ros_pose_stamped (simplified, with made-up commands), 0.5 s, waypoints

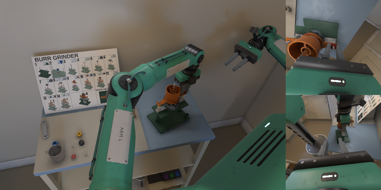R 665 -347 303, -31 82 -47, 93 36 1, 36. L 668 -146 172, 0 -1 -100, 30 -95 1, 19. Base. Camera 26 197 841, 69 -15 -71, -18 -98 3
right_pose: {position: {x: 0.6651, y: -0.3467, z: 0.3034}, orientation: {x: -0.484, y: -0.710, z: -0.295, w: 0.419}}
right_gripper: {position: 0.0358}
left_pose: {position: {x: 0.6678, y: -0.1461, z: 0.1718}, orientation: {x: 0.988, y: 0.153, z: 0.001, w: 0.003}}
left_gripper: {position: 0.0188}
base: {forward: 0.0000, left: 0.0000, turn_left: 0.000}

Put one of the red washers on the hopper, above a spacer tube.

right_pose: {position: {x: 0.6650, y: -0.3468, z: 0.3033}, orientation: {x: -0.484, y: -0.710, z: -0.295, w: 0.419}}
left_pose: {position: {x: 0.6678, y: -0.1457, z: 0.1742}, orientation: {x: 0.988, y: 0.153, z: 0.001, w: 0.003}}
left_gripper: {position: 0.0338}
base: {forward: -0.0001, left: 0.0000, turn_left: 0.000}
